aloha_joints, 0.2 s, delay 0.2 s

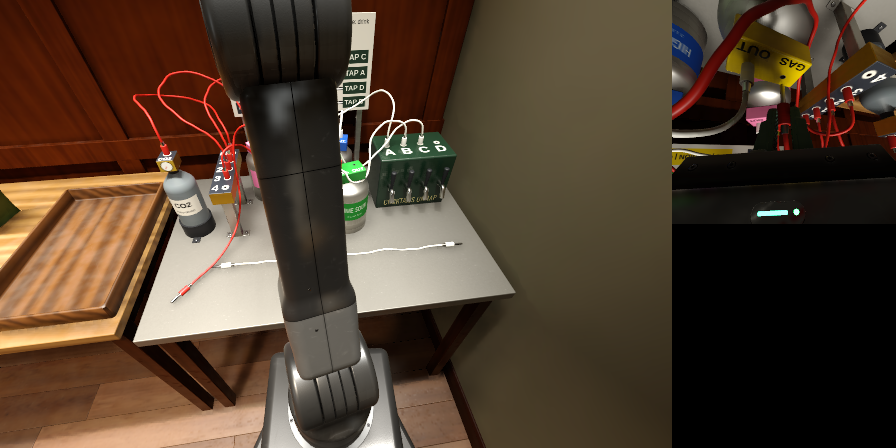R joints -15 23 87 23 34 -35, 612 138 281, 52 37 -77, -58 82 0, 14. Torso joints 403. Base. Head -2 45. Camera -88 -3 697, 71 -3 -71, -4 -100 0
[-0.265, 0.402, 1.521, 0.403, 0.596, -0.614, 0.13, 0.403, 0.000, 0.000, 0.000, -0.043, 0.786]

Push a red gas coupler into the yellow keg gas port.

[-0.265, 0.402, 1.521, 0.404, 0.596, -0.615, 0.00, 0.403, 0.000, 0.000, 0.000, -0.043, 0.786]
